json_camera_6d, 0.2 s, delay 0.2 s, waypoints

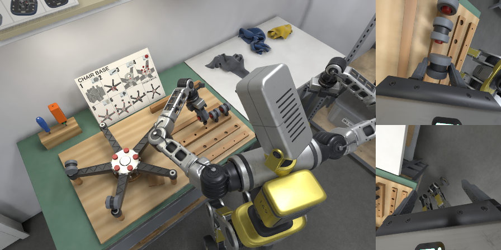R 582 -107 1137, 0 58 81, 96 23 -17, 110. L 75 -47 1257, 41 65 64, 57 36 -74, 49. Base. Camera 1124, -1 -58 -81
{"right": {"position": [0.582, -0.107, 1.137], "rotation": [0.290, -0.779, 0.556, 0.957, 0.233, -0.173], "gripper": 0.110}, "left": {"position": [0.075, -0.047, 1.257], "rotation": [0.712, -0.668, 0.219, 0.568, 0.364, -0.738], "gripper": 0.049}, "base": [0.000, 0.000, 0.000]}

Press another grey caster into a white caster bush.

{"right": {"position": [0.582, -0.107, 1.137], "rotation": [0.290, -0.779, 0.556, 0.957, 0.233, -0.173], "gripper": 0.110}, "left": {"position": [0.011, -0.071, 1.210], "rotation": [0.429, -0.752, 0.500, 0.846, 0.140, -0.515], "gripper": 0.039}, "base": [0.000, 0.000, 0.000]}
